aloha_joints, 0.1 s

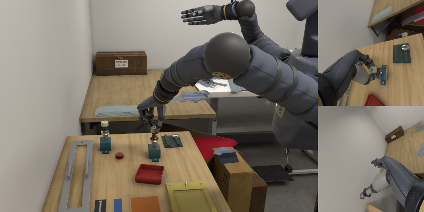R joints 120 72 -68 136 -126 97 -28, 463 -292 461, 91 37 -17, 37 -93 -4, 96, tips 15 -12 123, 21 106 124, 4 106 125, -13 107 122, -28 104 102. L joints 123 31 -126 109 87 -33 40, 534 52 108, 0 -1 -100, -76 65 0, 18, tips 13 -30 124, 23 -63 125, 6 -62 125, -10 -42 56, -22 -41 51. Torso joints 625. Base. Camera 345 1055 545, 16 -93 -33, -98 -17 1
[2.140, 0.539, -2.207, 1.897, 1.525, -0.582, 0.706, 0.19, 0.013, -0.030, 0.124, 0.023, -0.063, 0.125, 0.006, -0.062, 0.125, -0.010, -0.042, 0.056, -0.022, -0.041, 0.051, 2.097, 1.254, -1.184, 2.382, -2.193, 1.687, -0.487, 1.00, 0.015, -0.012, 0.123, 0.021, 0.106, 0.124, 0.004, 0.106, 0.125, -0.013, 0.107, 0.122, -0.028, 0.104, 0.102, 0.625, 0.000, 0.000, 0.000]

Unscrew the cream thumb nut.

[2.097, 0.520, -2.118, 1.948, 1.285, -0.813, 1.170, 0.04, 0.018, -0.050, 0.117, 0.022, -0.052, 0.121, 0.006, -0.052, 0.121, -0.011, -0.042, 0.056, -0.022, -0.041, 0.050, 2.099, 1.254, -1.182, 2.382, -2.191, 1.688, -0.487, 1.00, 0.015, -0.012, 0.123, 0.021, 0.106, 0.124, 0.004, 0.106, 0.125, -0.013, 0.107, 0.122, -0.028, 0.104, 0.102, 0.625, 0.000, 0.000, 0.000]
